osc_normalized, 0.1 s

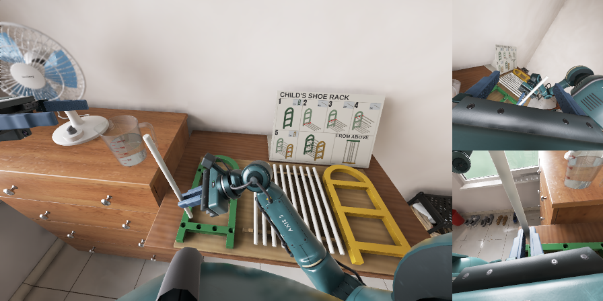R 389 43 166, 17 84 -51, 98 -16 7, 10. L 462 224 409, 6 -100 -7, -95 -8 29, 110. Base. Camera 111 -16 582, 73 -14 -67, -19 -98 0

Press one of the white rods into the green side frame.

[0.006, 0.045, -0.023, 0.052, 0.031, -0.037, 1.00, 0.000, 0.000, 0.000, 0.000, 0.000, 0.000, -1.00, 0.000, 0.000, 0.000]
